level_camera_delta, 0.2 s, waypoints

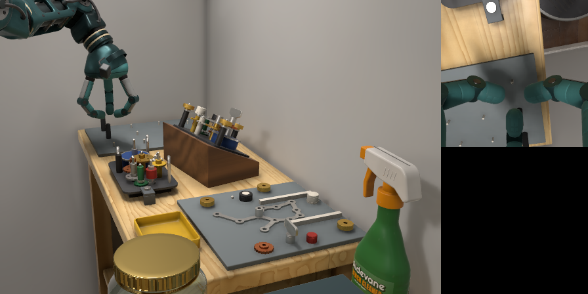R -245 294 1061, 1 100 0, -95 1 32, 23, tips 0 -20 136, 17 10 136, -17 10 136. Base. Camera 379, 0 32 95, 100 -1 0

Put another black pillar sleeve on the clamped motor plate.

R486499548500507500499t500500500i500500500m500499500 B500500500
